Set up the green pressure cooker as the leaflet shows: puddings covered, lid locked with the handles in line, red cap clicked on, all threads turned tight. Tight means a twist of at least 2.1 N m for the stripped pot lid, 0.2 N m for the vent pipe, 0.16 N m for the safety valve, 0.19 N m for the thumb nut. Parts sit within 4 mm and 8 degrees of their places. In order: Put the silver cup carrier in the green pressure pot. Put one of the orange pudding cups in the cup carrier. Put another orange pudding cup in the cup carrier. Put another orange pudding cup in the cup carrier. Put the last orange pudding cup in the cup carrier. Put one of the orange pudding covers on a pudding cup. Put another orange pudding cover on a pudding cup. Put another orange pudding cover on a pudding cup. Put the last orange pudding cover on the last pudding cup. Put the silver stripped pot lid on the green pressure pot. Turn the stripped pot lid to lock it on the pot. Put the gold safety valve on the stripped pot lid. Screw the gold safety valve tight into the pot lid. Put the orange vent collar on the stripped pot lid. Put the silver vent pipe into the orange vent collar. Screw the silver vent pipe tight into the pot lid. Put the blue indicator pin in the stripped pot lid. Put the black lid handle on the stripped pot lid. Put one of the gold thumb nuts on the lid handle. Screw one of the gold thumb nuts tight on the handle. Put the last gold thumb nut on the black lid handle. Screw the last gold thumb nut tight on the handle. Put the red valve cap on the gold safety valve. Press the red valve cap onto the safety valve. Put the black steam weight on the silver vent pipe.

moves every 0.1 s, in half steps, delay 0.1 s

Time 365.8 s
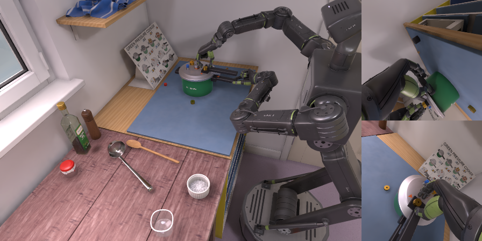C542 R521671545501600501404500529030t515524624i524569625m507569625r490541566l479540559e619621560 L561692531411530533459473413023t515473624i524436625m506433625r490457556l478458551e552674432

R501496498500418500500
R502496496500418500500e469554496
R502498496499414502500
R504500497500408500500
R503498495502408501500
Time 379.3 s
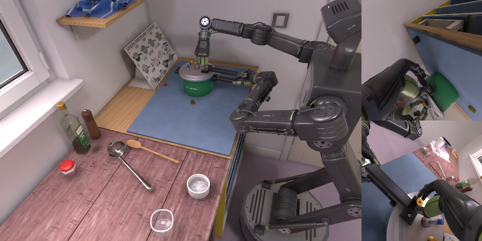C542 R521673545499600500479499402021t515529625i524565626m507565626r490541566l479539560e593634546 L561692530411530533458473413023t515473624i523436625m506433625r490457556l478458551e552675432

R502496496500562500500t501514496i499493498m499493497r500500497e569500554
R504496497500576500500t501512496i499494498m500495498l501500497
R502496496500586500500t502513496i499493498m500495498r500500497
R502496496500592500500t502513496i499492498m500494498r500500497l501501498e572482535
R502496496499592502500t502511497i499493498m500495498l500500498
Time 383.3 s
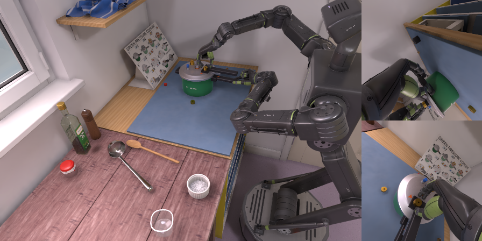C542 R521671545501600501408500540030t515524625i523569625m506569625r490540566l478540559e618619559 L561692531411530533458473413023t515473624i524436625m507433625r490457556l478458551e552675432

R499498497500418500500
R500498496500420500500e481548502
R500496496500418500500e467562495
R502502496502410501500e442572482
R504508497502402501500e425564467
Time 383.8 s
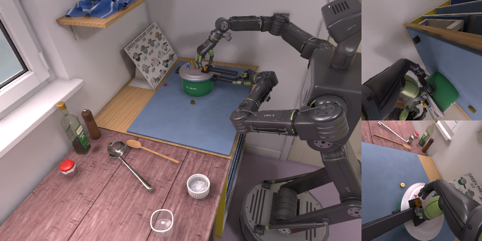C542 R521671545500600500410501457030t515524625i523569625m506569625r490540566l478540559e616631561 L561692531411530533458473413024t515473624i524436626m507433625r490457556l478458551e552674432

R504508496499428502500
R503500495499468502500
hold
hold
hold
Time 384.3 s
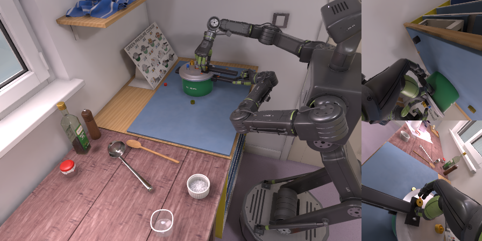C542 R521673545499600500442499419030t515524625i523569625m506569625r490540566l478540559e605639556 L561692530411530533458473413024t515473624i524436626m507433625r490457556l478458551e552675432

hold
R502498496500502500500t500506500i500495500m500495500
R502498496500504500500
R502498496500506500500t500506500i500495500m500495500
R502498496501512498500t500501500i501500500m500500499 Lt499491498
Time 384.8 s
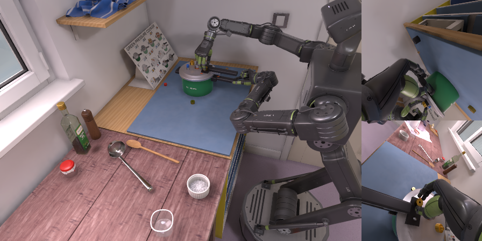C542 R521673545499600500440499420022t515528625i523565625m506565625r490540566l478540559e606639556 L561692531411530533458473413024t515473624i524436626m507433625r490457556l478458551e552675432

R502498496501544498500t501508498i500498499m500498499r500500499
R502496496502578501500t502514495i499494498m500495498r500500497l501500497
R504496497499590502500i499494498
R502496496499590502500t502515495i499493498m500493497r500500497e540484518
R500496496500590500500t503519494i499491497m499490496r500500497l500500498
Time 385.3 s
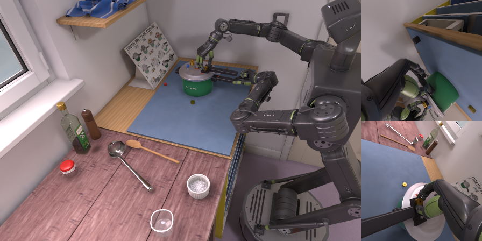C542 R521673545500600500406500466017t515532623i523563625m506564625r490540563l479540557e616639561 L561692531411530533459473413024t515473624i524436626m507433625r490457556l478458551e552675432

R500496496500590500500t503522492i498489497m499488495r500500497l500500498
R499496497500592500500t503524491i498489496m499488495r500500497l500501498
R501496498500598500500i498489496m500487495r500500497l501501498
R500496500500608500500m500488495l500501498
R500496500500614500500t503522492i499490497r500501498l500501498
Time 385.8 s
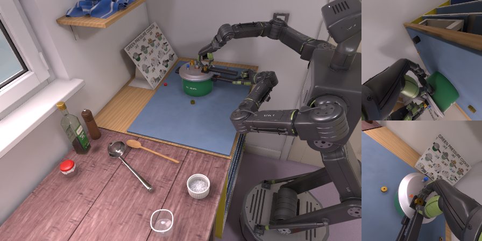C542 R521673545501600500414501551016t514532624i523562624m506563624r491540559l479541554e615634561 L561692530411530533458473413024t515473624i524436626m507433625r490457556l478458551e552674432

R502496501502616501500
R502496501502616501500t503521493i499491498m499490496r499501498l500501498e417488441
R503498499500616500500t502519494i498493498r499501499e420468432
R504498500501616498500t502518494m499491497e421454421
R504498500501616498500t502517495i498494498m500492497r500502499e426448410
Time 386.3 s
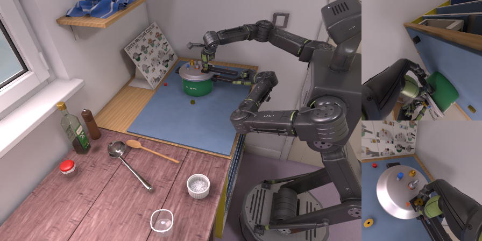C542 R521673545500600499505501600016t514531624i524562625m506563624r490541557l478542551e595630547 L561692530411530533458473413024t515473624i524436626m507433625r490457556l478458551e552675433

R505496498500590500500t502516495i499495498m500493497e448462425 Lt500490498i499503499m499510497
R505496498500544500500t502515495m500494497
R505496498500512500500t502515496 Lt500492498i499502499m499509497
hold
Rt502517495 Lt500490497i499503499
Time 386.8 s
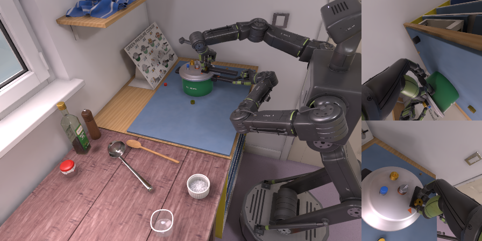C542 R521673545500600500555500584017t515530624i524562625m506563624r490543556l478542551e583622533 L561692531411530533458473413023t515473624i524436625m506433625r490457556l478458551e553675433

Rt501509498i500498500m500497499 Lt500488497m500510497
R504496497500496500500t500501500i500501500m500500501e501494498 Li499504499
R504498500500494500500t500498500i500502500m500503500e503490499
R503498499498492499500t500496500i500504500m500504500e503494499
R502494496498468499500t500497499m500504500e517474511
R501490498499426502500e547458541
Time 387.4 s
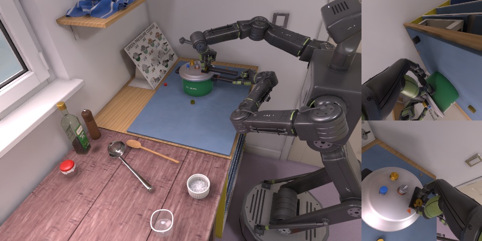C542 R521673545500600500553500585022t515527625i524563625m506564624r490543556l478542551e584620533 L561692530411530533458473413023t515472624i524436625m506433625r490457556l478458551e553674433

R504488497499396502500i500501500r500500501l500500501e569462563
R504494497500386500500t500499500i500502500m500502500r500500503l500498504e576488571
R500496496500384500500i500502500r500499503l500499503
R498496495500386500500i500502500r500498506l501498505
R501496494500390500500r500499504l500500503e577520556
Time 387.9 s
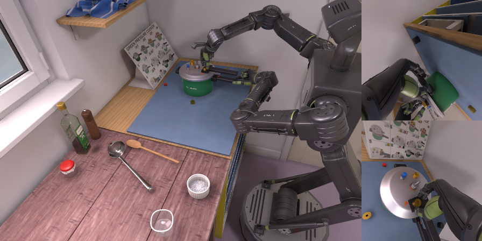C542 R521672546500600500464500593028t515524624i524568625m507568625r490542559l478540554e602614549 L561692531411530533458472413023t515473624i524436625m506433625r490457556l478458551e552674433

R501498494500394500500r500500504l500500503
R500496496499402502500r500500502l500500502
R501498498497410501500r500500502
R501498498497416501500r500500502e522528515
R499496497499418502500r500500502l501500501
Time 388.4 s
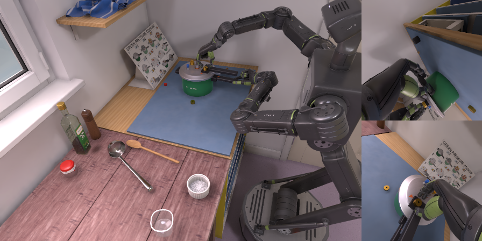C542 R521671545501600501405500531029t515524624i524569625m507569625r490541564l478540558e619621560 L561692531411530533458473413023t515473624i524436625m506433625r490457556l478458551e552674432

R500496496502418501500r500499501e491544505
R502496496502418501500r500499501e471562499
R502502496500412500500l500499501e453572488
R501506498500402500500e426572470
R502508496500416500500
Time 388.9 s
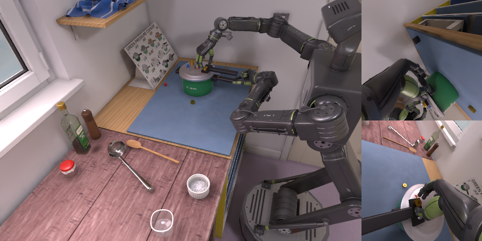C542 R521671545500600501415500447029t515524624i524569625m507569625r490540566l479540559e614634560 L561692531411530533458472413023t515473624i524436625m506433625r490457556l478458551e552675432

R504504493500456500500
hold
hold
hold
R501498498
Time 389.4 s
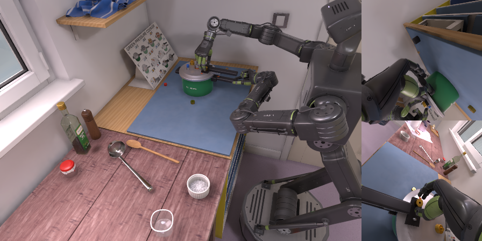C542 R521673545500600500441500419029t515524624i524569625m507569625r490540566l479539560e605639556 L561692530411530533458472413023t515473624i524436625m506433625r490457556l478458551e552675432

Rt500504500i500497500m500496500
hold
R504498497500504500500t500504500i500497500
R504498497500506500500t500503500i500497500m500496500
R504496497500510500500t500503500i500497500
